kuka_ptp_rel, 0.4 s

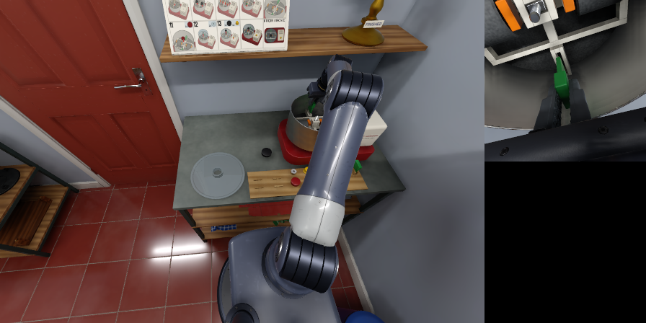R joints 25 60 42 10 60 -27, 703 -264 211, 35 0 -94, 2 100 1, 13. Torso joints 539. Base. Camera 13 145 773, 57 -6 -82, -11 -99 0

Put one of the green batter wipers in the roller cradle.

PTP_REL {A1 0.09, A2 0.52, A3 0.69, A4 0.52, A5 -1.30, A6 -0.46}
GRIP(0.0)
